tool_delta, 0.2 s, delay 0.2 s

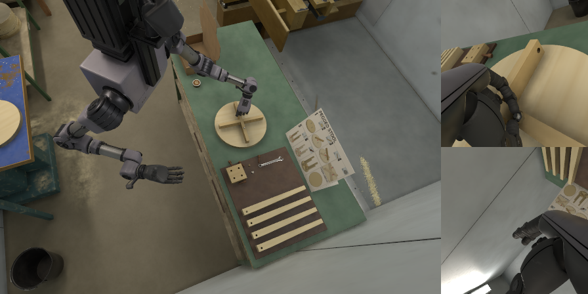R -159 1035 322, 56 -83 -7, 81 56 -18, 96, tips 15 -12 123, 26 105 124, 5 106 125, -16 106 122, -40 102 103. L 208 1483 892, 0 100 0, 32 0 95, 0, tips 12 -35 108, 22 -57 110, 5 -45 63, -12 -42 56, -28 -40 51. Base. Camera 2409, 5 92 40, 100 -5 0

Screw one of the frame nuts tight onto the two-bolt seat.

R500500499t500500500r500500500 L502502501500500500506t500506501i500495500m500500500r500500500l500500500 B500500500
